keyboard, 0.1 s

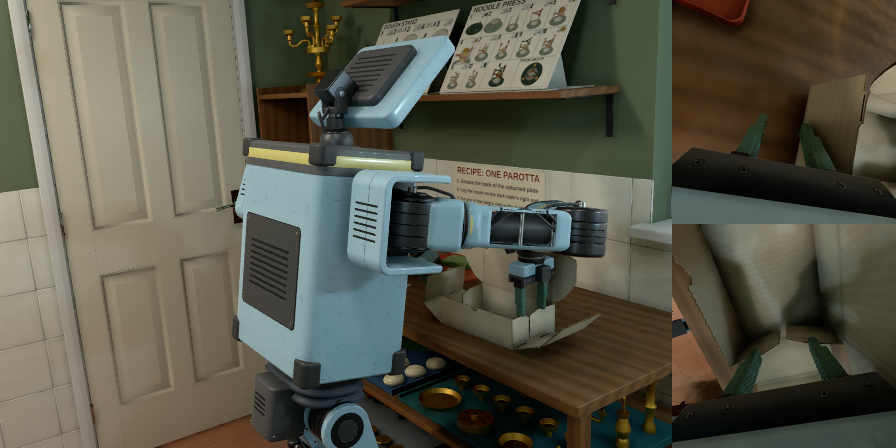R 443 564 1473, 0 100 0, 83 0 56, 66. L 254 588 1755, 46 88 11, 56 -19 -81, 46. Base. Camera 650, -1 21 98, 100 7 0

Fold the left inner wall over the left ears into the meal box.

L> d3 r8 s5 z9
